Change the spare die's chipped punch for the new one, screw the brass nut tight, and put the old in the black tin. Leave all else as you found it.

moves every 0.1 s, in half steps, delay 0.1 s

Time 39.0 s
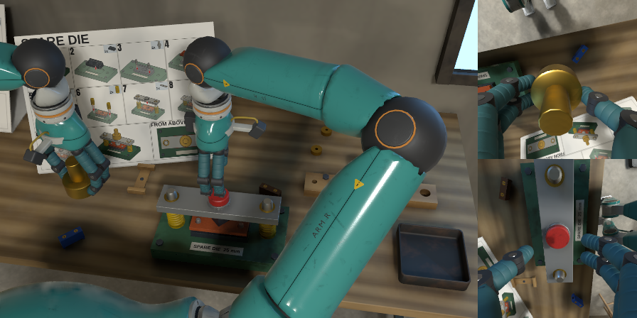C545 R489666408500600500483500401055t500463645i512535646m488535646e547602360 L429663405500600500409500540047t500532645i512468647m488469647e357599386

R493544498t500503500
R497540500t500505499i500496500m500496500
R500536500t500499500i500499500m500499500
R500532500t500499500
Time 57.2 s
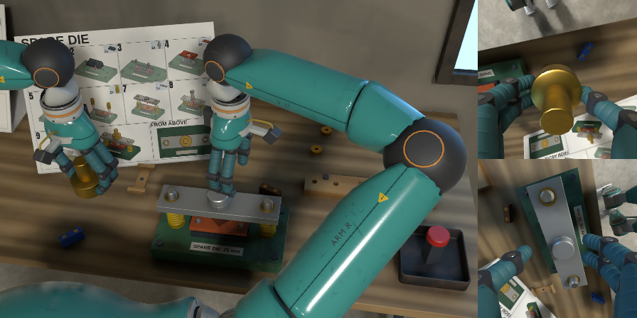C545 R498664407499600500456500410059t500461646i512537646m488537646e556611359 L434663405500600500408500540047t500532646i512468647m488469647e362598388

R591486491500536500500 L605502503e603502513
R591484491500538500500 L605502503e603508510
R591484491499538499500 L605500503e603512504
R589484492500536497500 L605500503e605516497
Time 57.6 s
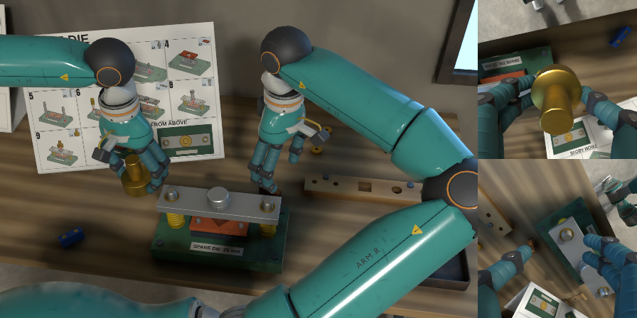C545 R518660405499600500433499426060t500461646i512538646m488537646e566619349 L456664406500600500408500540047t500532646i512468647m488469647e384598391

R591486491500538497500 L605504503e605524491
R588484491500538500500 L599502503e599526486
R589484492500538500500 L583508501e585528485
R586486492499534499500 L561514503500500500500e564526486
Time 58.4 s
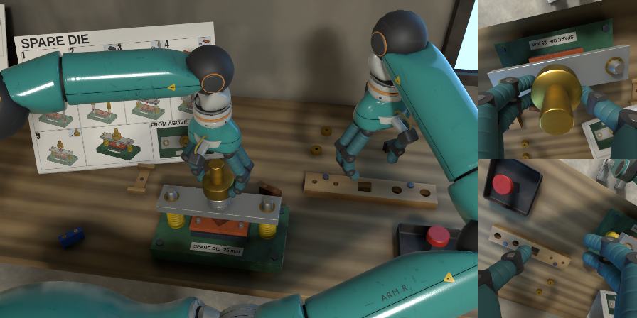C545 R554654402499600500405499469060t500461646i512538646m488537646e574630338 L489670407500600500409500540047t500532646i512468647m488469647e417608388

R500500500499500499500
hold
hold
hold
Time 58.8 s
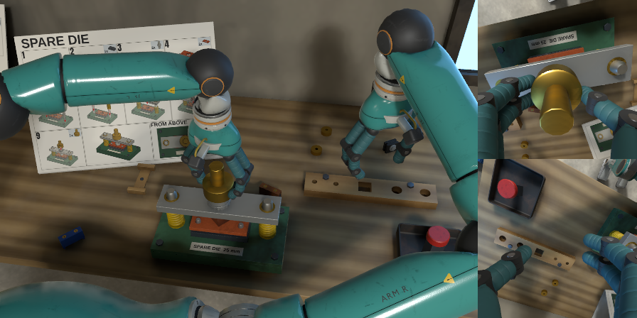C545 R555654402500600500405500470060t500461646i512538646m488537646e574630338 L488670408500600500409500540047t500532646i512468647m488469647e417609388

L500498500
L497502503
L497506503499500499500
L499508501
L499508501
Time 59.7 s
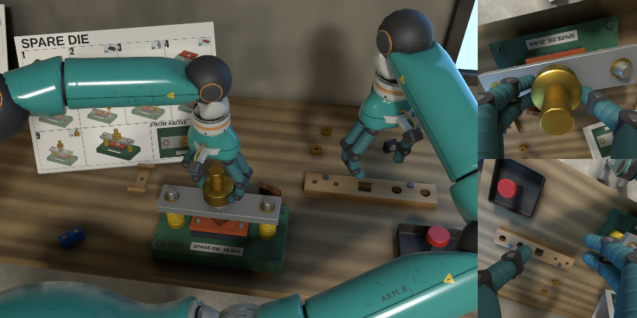C545 R555654402500600500405500470060t500461646i512538646m488537646e574630338 L488674408500600500409500540047t500532646i512468647m488469647e416610389

L500508500
L500508500
L500508500
L500504500
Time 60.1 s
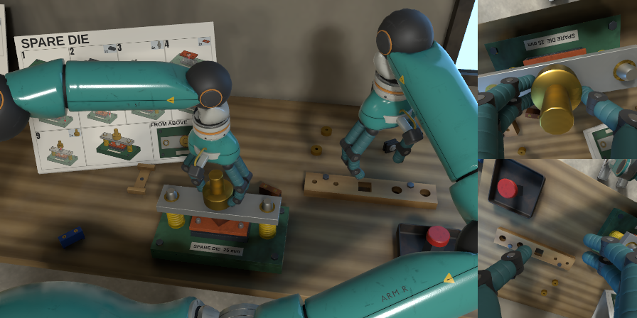C545 R555654402500600500405500470060t500461646i512538646m488537646e574630338 L488677408500600500408500540047t500532646i512468647m488469647e416611390

hold
hold
L501504499500508500500
L501504499500518500500
L500504497500534500500
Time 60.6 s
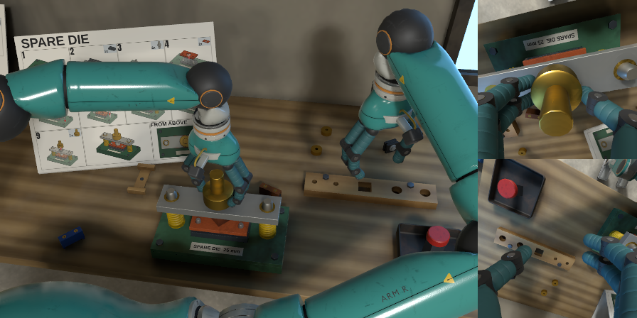C545 R555654402500600500405500470060t500461646i512538646m488537646e574630338 L488677408500600500409500542047t500532646i512468647m488469646e416611390

L500504497500552500500
L500504500500578500500
L499504499500598500500
L499504499500606500500
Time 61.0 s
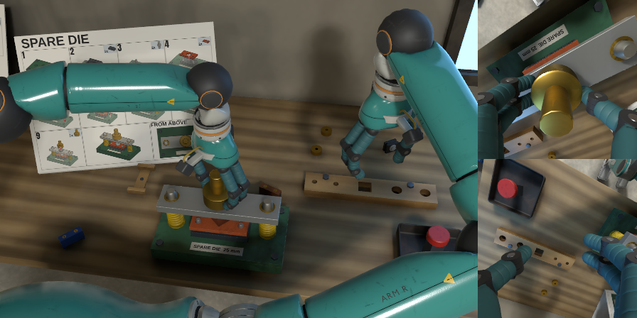C545 R555654402500600500405500470060t500461646i512538646m488537646e574630338 L488677408500600500433500574047t500532646i512468647m488469646e415613392

L499504499500610500500
L497504500500610500500
L497504500500608500500
L497504500501610501500
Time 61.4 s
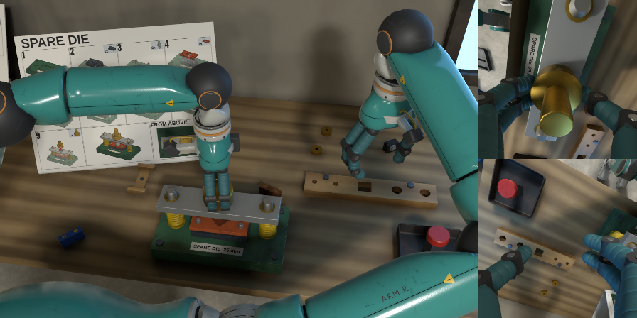C545 R555654402500600500405500470060t500461646i512538646m488537646e574630338 L488677408501600500506500600047t500532646i512468647m488469646e414618394

L497504503501608501500
L497504503500610500500
L497504503500608500500
L496504504501610501500
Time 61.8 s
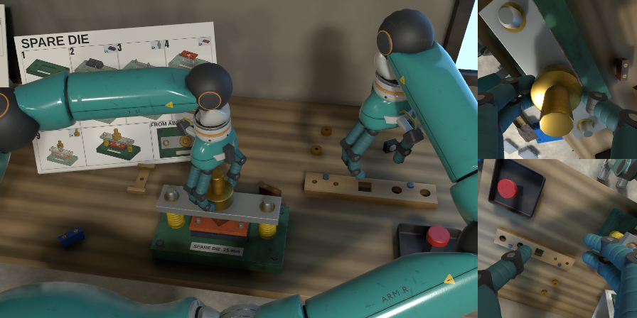C545 R555654402500600500405500470060t500461646i512538646m488537646e574630338 L488677408501600500577500564047t500532646i512468646m488469646e414622396

L496504504501610501500
L497504506500610500500
L497504506500610500500
L497504506501608499500
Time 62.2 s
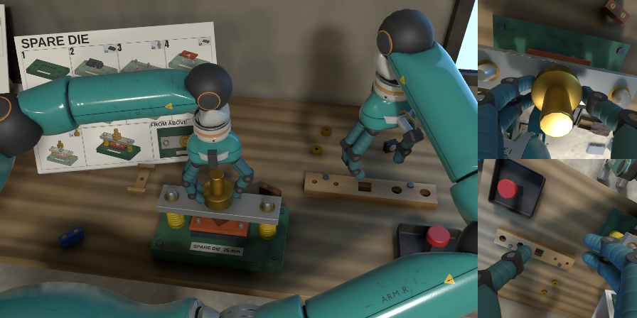C545 R555654402500600500405500470060t500461646i512538646m488537646e574630338 L488677407500600500599500487047t500532646i512468646m488469646e414625397

L498504504501610501500
L500504506501610501500
L500504506500610500500
L500504506501608499500
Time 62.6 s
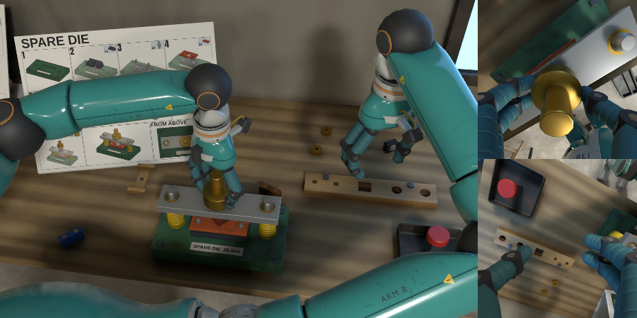C545 R555654402500600500405500470060t500461646i512538646m488537646e574630338 L488677408500600500558500419047t500533646i512468646m488469646e414628398

L501504504501608499500
L501504504501610501500
L501504504501610501500
L501504504501608499500
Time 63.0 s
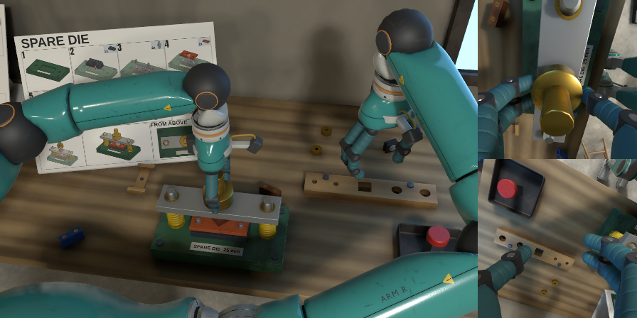C545 R555654402500600500405500470060t500461646i512538646m488537646e574630338 L488677408500600500480500402047t500533646i512468646m488469646e415630399

L501504504501602499500
L503504503500564500500
L501504501500524500500
L501504501
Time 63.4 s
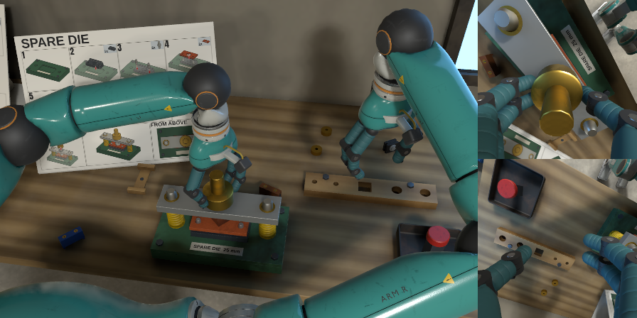C545 R555654402500600500405500470060t500461646i512538646m488537646e574630338 L488677408500600499424500435047t500533646i512468646m488469646e415632399

hold
L501506501t500481495i500515496m500513497
L503506500501498501500t500494499i500505499m500504499
L504506499501494501500t500501500i500499500m500499500
L504506499501482499500t500502500i500498500m500498500
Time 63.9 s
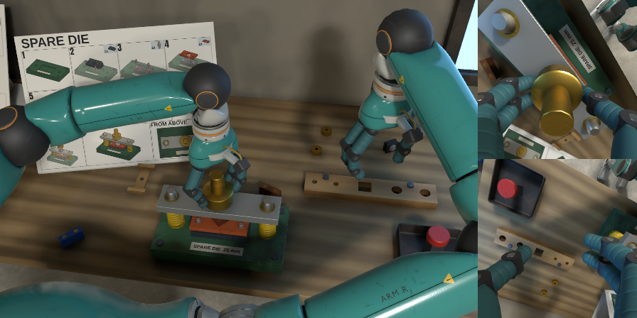C545 R555654402500600500405500470060t500461646i512538646m488537646e574630338 L488677408500600500423500437048t500533646i512468646m488469646e415632399

L504504499501464499500t500503500i500497500m500497500
L500500500500432500500t500503500i500495500m500496500
L500500500499404499500t500503500m500495500
L500500500500392500500e499486496
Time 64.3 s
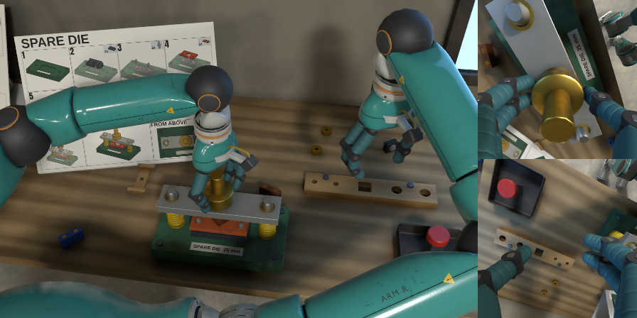C545 R555654402500600500405500470060t500461646i512538646m488537646e574630338 L488678408500600500444500417055t500537646i512465646m488466646e415632399

L500500500500390500500m500498500
L500500500500388500500
L500500500499388499500
L501498499499390499500
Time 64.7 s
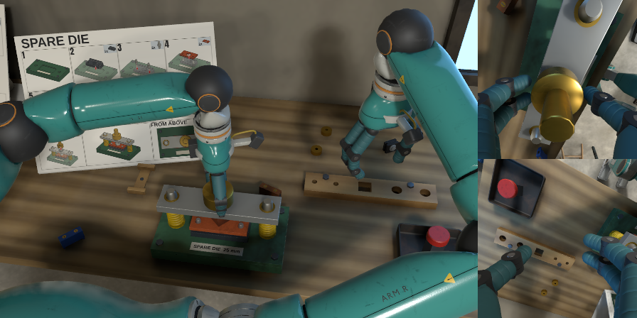C545 R555654402500600500405500470060t500461646i512538646m488537646e574629338 L488678408500600500524500403060t500539646i512462646m488463646e415629398

L500500500500390500500
L500500500500388500500
L500500500500388500500e500482494
L500500500500390500500
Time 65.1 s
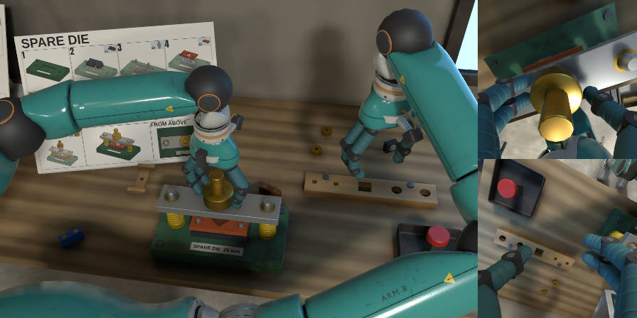C545 R555654402500600500405500470060t500461646i512538646m488537646e574629338 L488678408501600500588500453060t500539646i512462646m488463646e414627398

L500498500500388500500
L500498500500388500500
L500500500499388499500
L500500500499390499500
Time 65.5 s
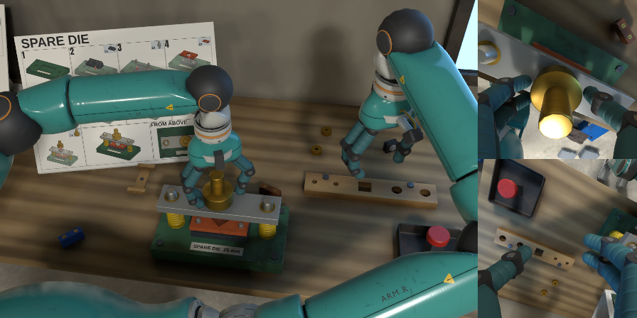C545 R555654402500600500405500470060t500461646i512538646m488537646e574630338 L488678408500600500594500534060t500539646i512462646m488463646e414623397

L500500500500390500500
L500500500499388501500e503478489
L500500500500388500500
L500500500500390500500
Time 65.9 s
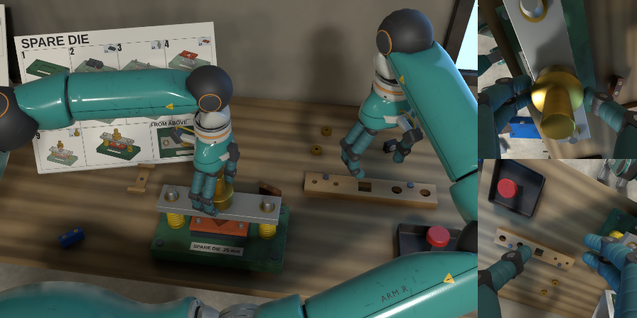C545 R555654402500600500405500470060t500461646i512538646m488537646e574630338 L488678408500600500538500593060t500539646i512462646m488463646e415620395

L500500500499390499500
L500500500499388499500
L500500500500390500500
L500500500500390500500
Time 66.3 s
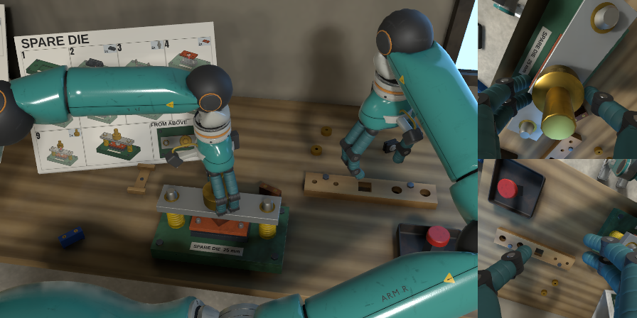C545 R555654402500600500405500470060t500461646i512538646m488537646e574630338 L488678408501600500457500590060t500539646i512462646m488463646e415615393

L501498499500396500500
L500498500500434500500
hold
L500502500
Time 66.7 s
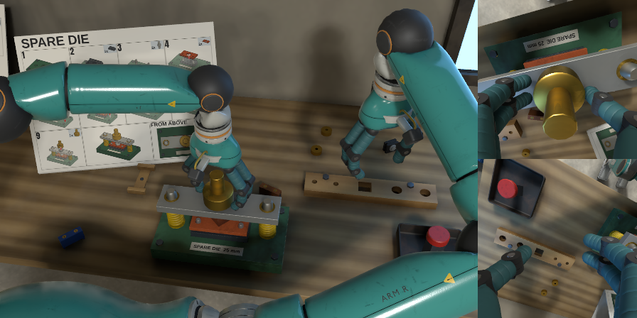C545 R555654402500600500405500470060t500461646i512538646m488537646e574630338 L488677408500600501409500541060t500539646i512462646m488463646e416612391

hold
hold
hold
Lt500495499i500505500m500505500
hold
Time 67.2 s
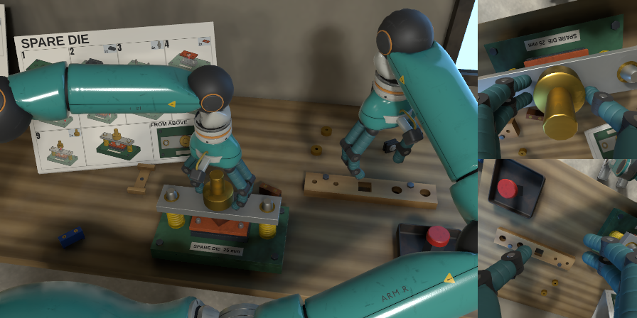C545 R555654402500600500405500470060t500461646i512538646m488537646e574630338 L488677408500600501409500541060t500539646i512462646m488463646e416612391

L500500500500502500500t500495500i500505500m500505500
L500500500499506499500t500501500i500505500m500505500
L501498499499518499500t500499500i500501500m500501500
L501500499500534500500t500493499i500504500m500504500
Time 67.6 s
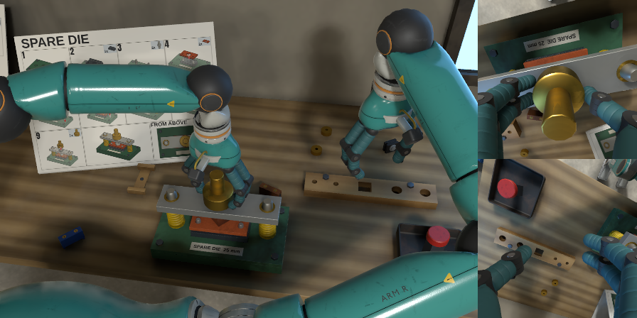C545 R555654402500600500405500470060t500461646i512538646m488537646e574630338 L488678408501600500410501544052t500537646i512468646m488468646e416612391

L500500500501566501500t500483497i500510498m500510498
L501500501500596500500t500475493i500517496m500517496
L501500501500610500500
L503500500500612500500t500476494i500517496m500517496
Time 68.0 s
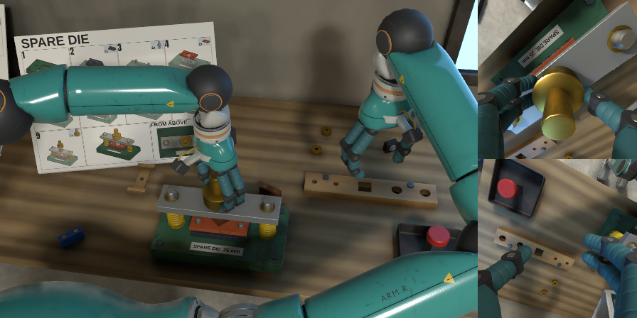C545 R555654402500600500405500470060t500461646i512538646m488537646e574630338 L488678408500600500447501585047t500534645i512470646m488470646e415615393

L503500500500610500500t500479494i500516496
L503500500501612499500t500480495i500515496m500516496
L503500500501612499500i500514497m500515497
L503500500501612499500t500481496
